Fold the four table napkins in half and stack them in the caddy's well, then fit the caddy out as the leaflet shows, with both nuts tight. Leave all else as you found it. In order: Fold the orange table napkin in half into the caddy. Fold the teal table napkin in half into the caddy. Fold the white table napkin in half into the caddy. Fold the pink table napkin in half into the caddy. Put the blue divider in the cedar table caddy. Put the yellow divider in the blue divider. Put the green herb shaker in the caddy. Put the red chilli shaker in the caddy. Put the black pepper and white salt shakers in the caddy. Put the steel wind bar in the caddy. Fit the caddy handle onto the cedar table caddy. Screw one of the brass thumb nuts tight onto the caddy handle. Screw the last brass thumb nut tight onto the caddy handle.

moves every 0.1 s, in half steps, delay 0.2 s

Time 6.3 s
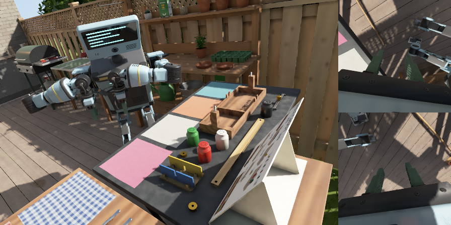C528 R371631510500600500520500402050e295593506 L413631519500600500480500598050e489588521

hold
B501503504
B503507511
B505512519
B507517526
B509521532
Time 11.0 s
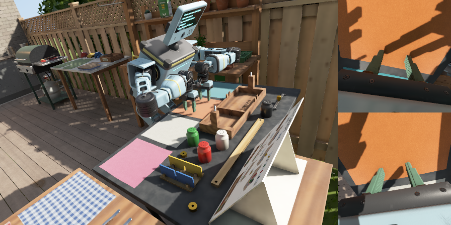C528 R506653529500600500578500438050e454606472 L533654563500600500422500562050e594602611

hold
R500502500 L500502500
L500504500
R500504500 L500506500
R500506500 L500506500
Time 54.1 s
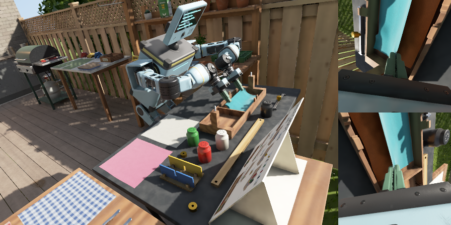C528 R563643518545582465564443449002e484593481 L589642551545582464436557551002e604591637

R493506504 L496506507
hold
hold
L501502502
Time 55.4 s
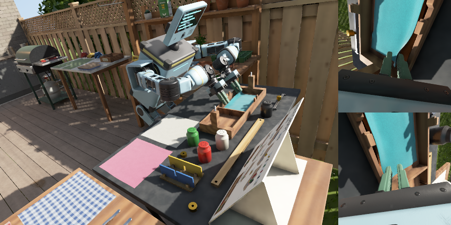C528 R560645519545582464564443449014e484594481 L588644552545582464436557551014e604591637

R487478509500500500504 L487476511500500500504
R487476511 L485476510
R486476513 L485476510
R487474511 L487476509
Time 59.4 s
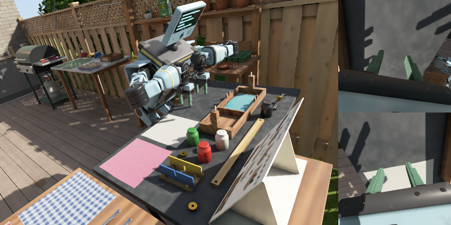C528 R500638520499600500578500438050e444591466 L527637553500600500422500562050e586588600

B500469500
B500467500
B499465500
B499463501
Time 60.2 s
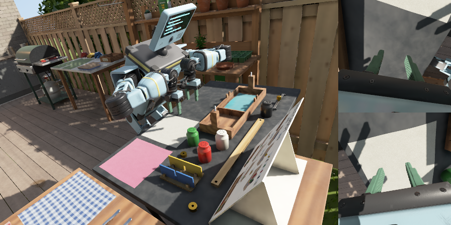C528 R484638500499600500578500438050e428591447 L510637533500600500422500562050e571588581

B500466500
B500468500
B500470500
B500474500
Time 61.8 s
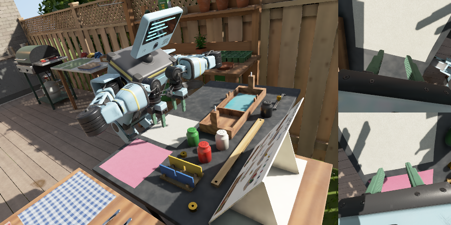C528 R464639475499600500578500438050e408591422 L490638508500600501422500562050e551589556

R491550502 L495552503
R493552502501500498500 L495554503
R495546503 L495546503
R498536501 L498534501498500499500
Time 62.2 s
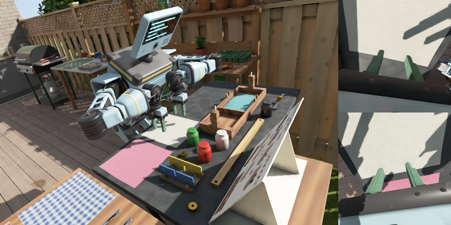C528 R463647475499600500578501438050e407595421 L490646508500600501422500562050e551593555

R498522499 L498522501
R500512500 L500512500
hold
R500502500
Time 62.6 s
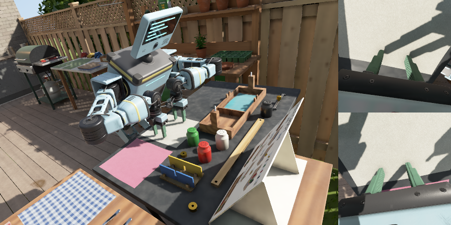C528 R462655476500600500578500438050e406600422 L489654509500600500422500562050e551598555

L500500500
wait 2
R500502500 L500502500
R500504500 L500506500
R500504500 L500506500
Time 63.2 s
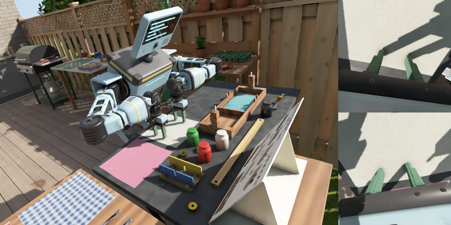C528 R462656476500600500578500438050e406600422 L489654508500600500422500562050e551598555

R500504500 L500506500
R500504500 L500506500
R500506500500500500494 L500506500500500500494
hold
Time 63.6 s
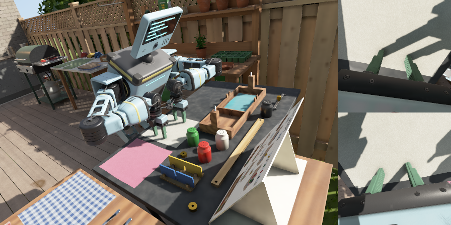C528 R462656476500600500578500438050e406601422 L489655508500600500422500562050e551599555

hold
hold
R503504497498500499493 L500506500500500500494
hold
R502504499500500500494 L502506501502500501493
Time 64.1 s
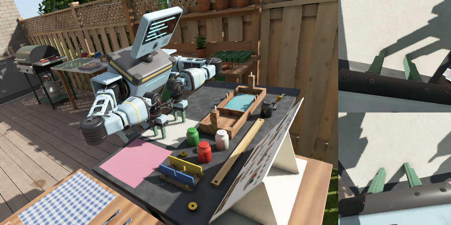C528 R462656476500600500578500438039e406601422 L489655508500600500422500562039e551599555

hold
R501504498501500498494 L502506501500500500495
hold
R501506498498500499494 L499504502502500501493
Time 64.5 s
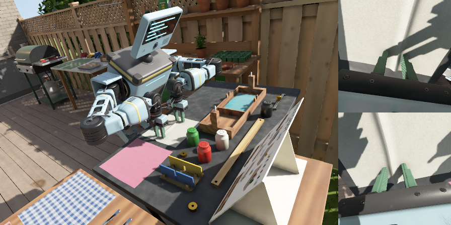C528 R462656476500600500578501438028e406601422 L489655508500600500422500562028e551599555

R501504498
R502504499500500500494 L500506500500500500495
hold
R501504498500502500494 L499506502500500500494
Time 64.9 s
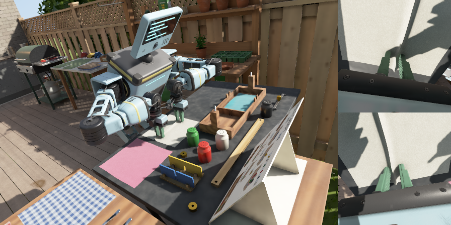C528 R462656476500600500578500438017e406601422 L489655508500600500422500562016e551599555

hold
R501504498498500499497 L502506501502500501496
R501506498
R501506498500500500495 L502504499
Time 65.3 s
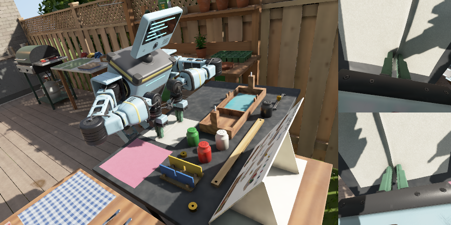C528 R462656476500600500578500437007e406601422 L488655509500600499422500562006e551599555

hold
R503504497 L502506499
hold
hold
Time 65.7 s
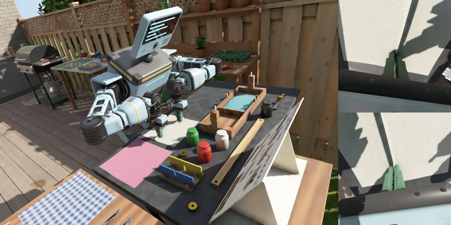C528 R462656476500600500578501438002e406601422 L488655509500600500422500562005e551599555

hold
hold
R503506497
hold
R503504497
hold
hold
hold
hold
hold
R503506497
hold
R503504497
hold
hold
hold
hold
R503506497
hold
R503504497
hold
hold
hold
hold
hold
R503506497
hold
R503504497
hold
hold
hold
hold
R503506497
hold
R503504497
hold
hold
hold
hold
hold
R503506497
hold
R503504497
hold
hold
hold
hold
hold
R503506497
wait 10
L501500498
hold
L502502499500500500495
hold
hold
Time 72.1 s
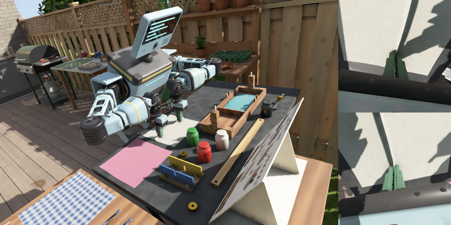C528 R462656476500600501578501438002e406601422 L488655509500600500422500562004e551599555

hold
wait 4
L501500498500500500510
L501500498500500500508
hold
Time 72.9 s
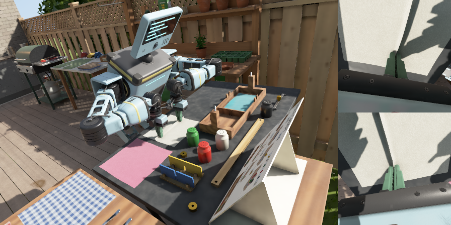C528 R462656476500600501578501438002e406601422 L488655509500600500422500562005e551599555

hold
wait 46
L500502500500500500495
L500502500500500500495
hold
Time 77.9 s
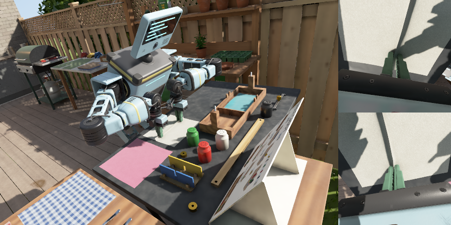C528 R462656476500600501578501438002e406601422 L488655509500600500422500562008e551599555

L502500499
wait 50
R503502497
R503500497 L502500499
R501492496 L502492499
R501484498 L500484500
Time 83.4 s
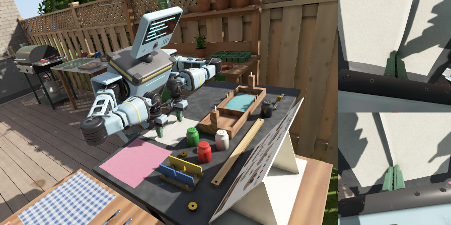C528 R462656476500600500578500438002e406601422 L489655509500600500422500562002e551599555

R500480500 L499480502
R500478500498500499500 L500478500
R501472498 L500474500
R501468498 L498470499
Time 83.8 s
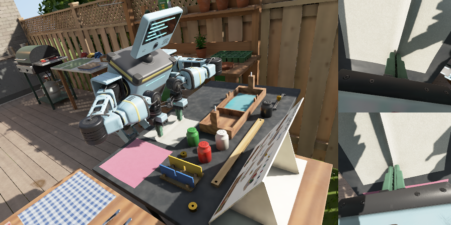C528 R462654475500600500578500438002e406600422 L489652509500600500422500562002e551598555

R500462500 L498462499
R498456499 L500456500
R500450500 L500450500
R500448500 L500446500
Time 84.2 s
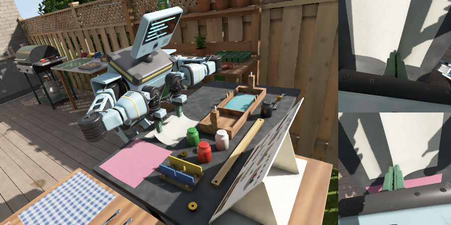C528 R462645475500600499578499438002e407595421 L488644508500600500422500562002e551593555

R500446500 L500444500
R500446500e502468501 L502444501
R504446501e506464502 L506446502
R510446503499500498500 L512446503501500498500
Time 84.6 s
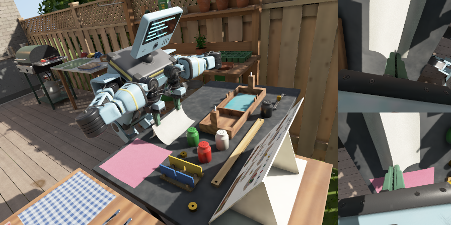C528 R462634475500600499578499437002e407589422 L489633509500600500422500562002e550586555

R521448506497500497500 L521448506499500498500
R531448508497500497500 L531450508497500495500e511462528
R540448513497500495500 L541450511495500495500e510440540
R544450514495500495500 L544450512495500495500e512442547
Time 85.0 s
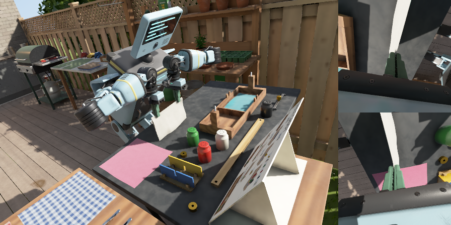C528 R465623476502600498578497438002e413582423 L492621509501600499422502563002e551579559

R542456513495500495500 L542454513495500495500
R537462510495500495500 L536462512497500495500
R525474507e522474512 L525474507499500496500
R515484504499500498500e508476508 L515482504
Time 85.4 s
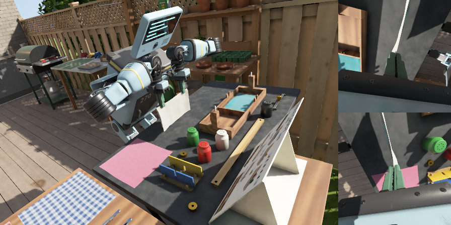C528 R474612479506600495578493438002e422576426 L501611512505600495422507562002e554571567

R506494502
L502498501
hold
L500500500498500499500
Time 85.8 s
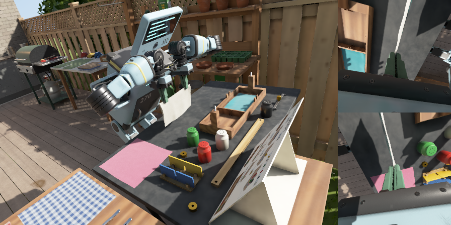C528 R477609480507600494578491438002e423573427 L503608513507600495422508562002e554570569

L500500500
hold
hold
hold
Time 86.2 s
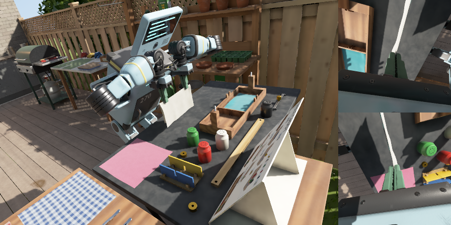C528 R477609480507600494578491438002e423573427 L503608513507600494422509562002e554570569

B500502500
B500507500
B500513500
B500519499
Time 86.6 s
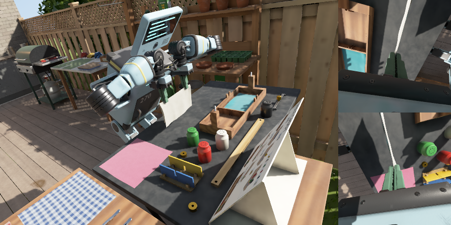C528 R477609480507600494578491438002e424573427 L504608513507600494422509562002e555570570

B500525499
B500529499
B500533500
B500535500
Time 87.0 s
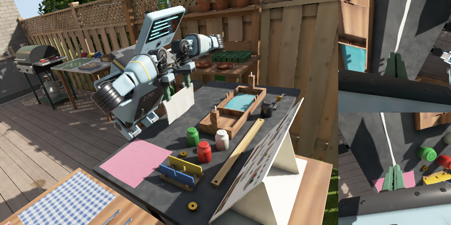C528 R482609486507600494578491438002e429573435 L509608520507600495422509562002e561570577

B500536499
B500535499
B500534499
B500531499
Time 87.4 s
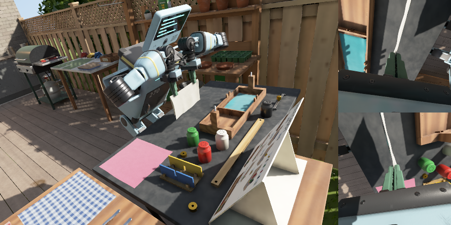C528 R491609497507600494578491438002e437573444 L517608530507600494422509562002e568570586

B500528499
B500524500
B500519500
B500513500
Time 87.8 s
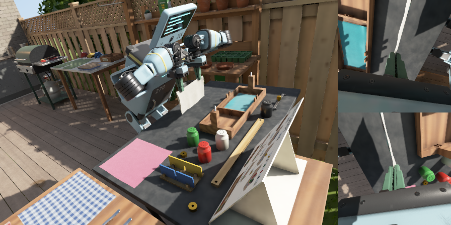C528 R500609509507600494577491437002e446573457 L527608542507600494423509563002e578570598

R499500498 B500506500
hold
hold
hold
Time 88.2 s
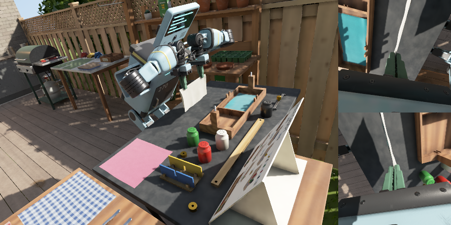C528 R503609512507600494577491437002e449573460 L530608546507600494423509563002e581570601

hold
R502500501
R508500502 L508500502e502494509
R515498504 L517498505e505488520
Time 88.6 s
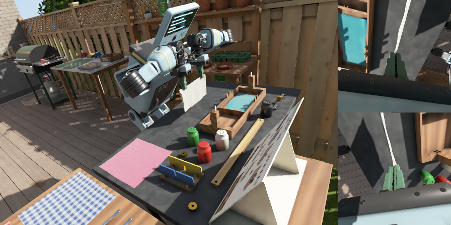C528 R503609512507600494577491437002e448573459 L529608545507600494423509563002e580570601

R533498509499500498500 L533498509499500498500e509484534
R549496511 L548498513e513488543
R562496515497500497500 L562496517497498497500e518502548
R568496516497498497500 L570494517497498497500
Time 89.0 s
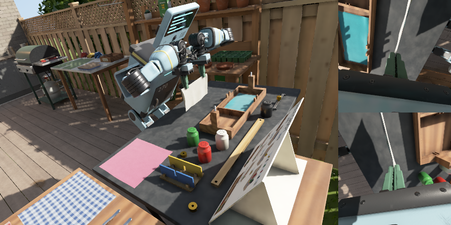C528 R506609513508600494577490437002e452572460 L533608546508600494423510563002e582567605

R572494516497498495500 L572496517497500495500
R571494513497500495500 L571496513495500495500
R570496509496500493500 L570498509496500493500
R570498502494500492500 L571498505496500493500
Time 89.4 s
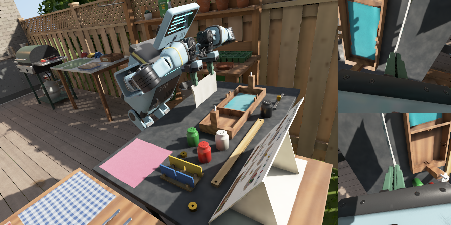C528 R521608516510599492578488438002e464571465 L547607549510599492423513562002e586569615

R569500498492500490500 L568500500494500490500
R569500496492500490500e531492523 L569500498492500490500
R568498496492500490500 L569500498492500490500
R569498496492500490500 L569500498494498490500
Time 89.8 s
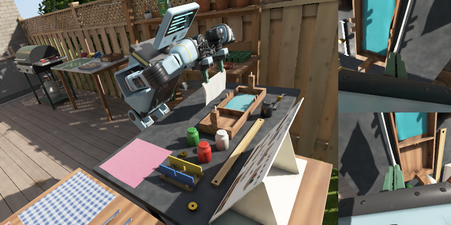C528 R536608517514598488577481439002e473570471 L562606550515598488424519561002e588572624

R568500496492500490500 L569500498494498490500e503504526
R568500494492500490500 L568500496492500492500e503506526
R567498491492500490500 L566500495492500492500e503508519
R566498487492500490500 L565500491492500490500e502506515
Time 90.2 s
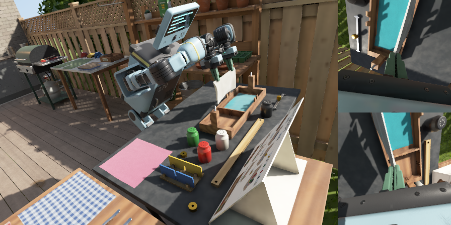C528 R552608516522596483575472440002e482569478 L579606549522596482425528560002e590574631

R562500479492500490500 L563502482493500488500
R558502470491500489500 L559502475493500488500
R556502463491500489500 L556504468491500489500
R554504461491500487500 L556504463491500487500
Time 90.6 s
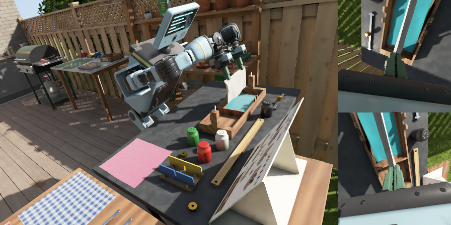C528 R566607513528593478573464442002e488570483 L592606546529593477427537558002e590576632

R552504460491500487500e508500508 L554504463491500487500
R553502458491500487500 L552504462491500487500
R553500458489500487500 L554502463491500487500
R550504460491500489500 L554504463491500487500
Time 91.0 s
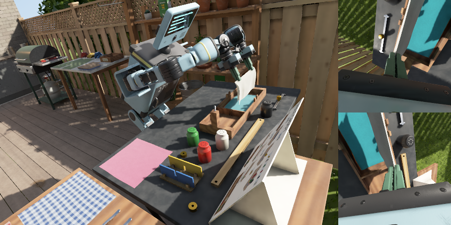C528 R576609506535590473570456444002e490571485 L602607539535589472430545556002e591578629

R547506463491500489500 L548506468492500490500
R540510465492502490500 L541512472492500492500
R528518474494502492500 L529518479494498492500
R517526484 L518526488
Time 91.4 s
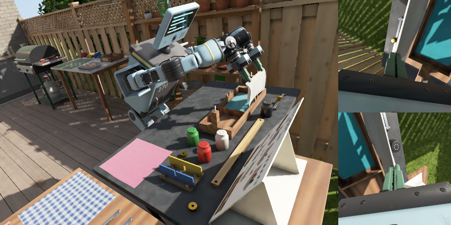C528 R587609499542585467566447448002e493573487 L613608531542584466434554553002e591580625

R507532489 L508532494499500498500
R502536494 L502538499
R497536497 L497538503
R494536500e494512490 L494534507
